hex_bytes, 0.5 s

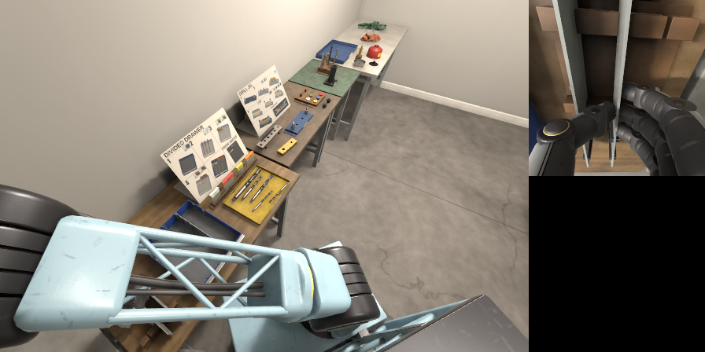R -447 888 139, -27 96 11, -52 -5 -85, 0, tips 0 -12 175, 30 9 178, 0 9 177, -30 9 178. Camera 942, 0 78 63, 100 0 0

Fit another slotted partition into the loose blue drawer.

7007C04BA800800800FFF80082E7E08007E77F48007E37F48007DC7F1
